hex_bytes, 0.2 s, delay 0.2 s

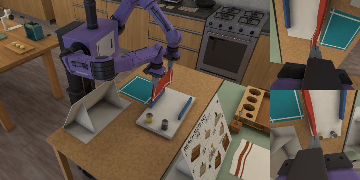R 116 698 947, 0 100 0, 85 0 -52, 2. L 229 698 1132, 0 100 1, -85 -1 52, 1. Base. Camera 1724, 0 61 79, 100 0 0

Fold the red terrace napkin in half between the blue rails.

800800800800800800FFF800800800800800800FFF804800802
